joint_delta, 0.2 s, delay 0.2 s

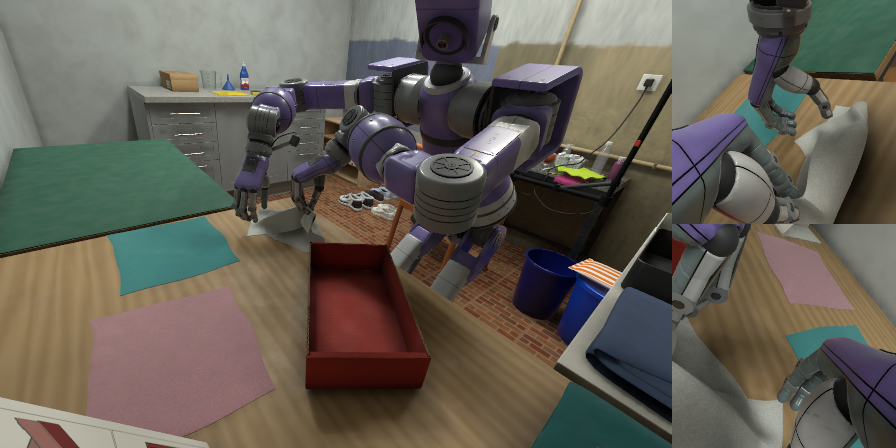R joints 108 63 -89 114 74 -55 14, 486 -192 52, -11 -9 -99, 76 63 -14, 48, tips 15 15 124, 21 78 125, 4 79 125, -13 79 122. L joints 104 16 -86 125 39 -92 79, 403 -92 91, 0 -1 -100, -90 43 -1, 0, tips 14 -39 125, 20 -52 126, 3 -50 125, -13 -47 121. Torso joints 373. Base. Camera 766 493 406, -55 -70 -46, -81 58 8

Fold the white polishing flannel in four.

R468484490489457524519501t500500500i500499500m500500500r500500500 Lt502479492i499514494m501506497r500500500 B500500500
